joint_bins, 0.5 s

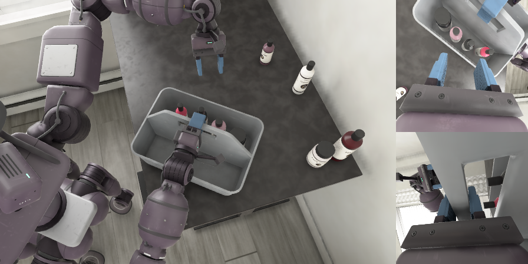R joints 109 6 -63 82 -121 12 98, 567 412 214, -3 100 0, 0 0 -100, 25. L joints 115 134 -77 101 -41 80 -68, 549 553 286, 26 -48 -84, -89 -47 -1, 52. Torso joints 81. Camera 732 36 1020, -17 38 -91, 93 37 -2

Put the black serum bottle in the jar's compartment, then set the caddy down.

129 128 127 127 130 127 128 136 128 128 128 128 128 128 128 140 128
